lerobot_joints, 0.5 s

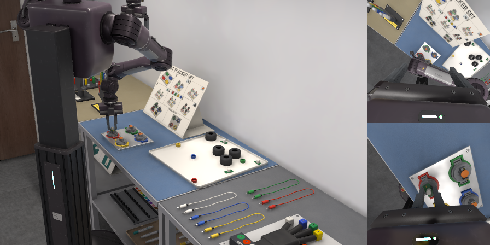R joints 56 8 -102 84 -69 -32 -49, 323 31 55, 0 0 -100, 55 -84 0, 22. L joints 152 -5 -130 95 -36 58 -164, 440 -48 501, 0 0 -100, 0 -100 0, 110. Torso joints 857. Base. Camera -1491 -1171 971, 84 38 -38, 41 -91 0
{"right_j1.pos": 56.2, "right_j2.pos": 7.5, "right_j3.pos": -102.3, "right_j4.pos": 83.5, "right_j5.pos": -68.8, "right_j6.pos": -31.6, "right_j7.pos": -49.5, "right_grip.pos": 20, "left_j1.pos": 152.5, "left_j2.pos": -4.6, "left_j3.pos": -130.4, "left_j4.pos": 94.9, "left_j5.pos": -35.8, "left_j6.pos": 58.2, "left_j7.pos": -164.3, "left_grip.pos": 100, "t1.pos": 856.9, "forward.pos": 0.0, "left.pos": 0.0, "turn_left.pos": 0.0}

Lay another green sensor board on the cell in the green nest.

{"right_j1.pos": 56.1, "right_j2.pos": 17.0, "right_j3.pos": -97.4, "right_j4.pos": 94.0, "right_j5.pos": -73.9, "right_j6.pos": -33.7, "right_j7.pos": -30.9, "right_grip.pos": 20, "left_j1.pos": 152.5, "left_j2.pos": -4.6, "left_j3.pos": -130.4, "left_j4.pos": 94.8, "left_j5.pos": -35.8, "left_j6.pos": 58.3, "left_j7.pos": -164.2, "left_grip.pos": 100, "t1.pos": 856.9, "forward.pos": 0.0, "left.pos": -0.1, "turn_left.pos": 0.0}
